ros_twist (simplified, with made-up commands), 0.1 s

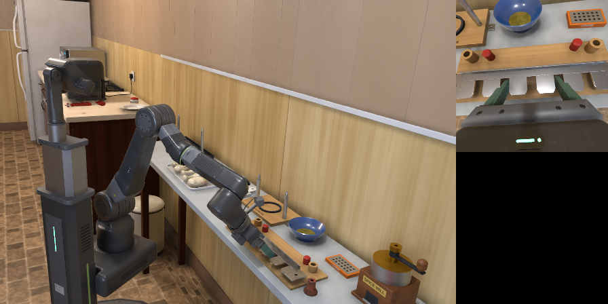R 67 -620 27, 56 -34 -76, -53 -85 0, 94. Base. Camera -955 -1029 691, 84 45 -31, 49 -87 6

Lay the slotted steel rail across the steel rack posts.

twist: {linear: {x: 0.005, y: -0.003, z: -0.001}, angular: {x: 0.02, y: -0.01, z: -0.01}}
gripper: {position: 0.082}
cmd_vel: {linear: {x: 0.000, y: 0.000}, angular: {z: 0.00}}
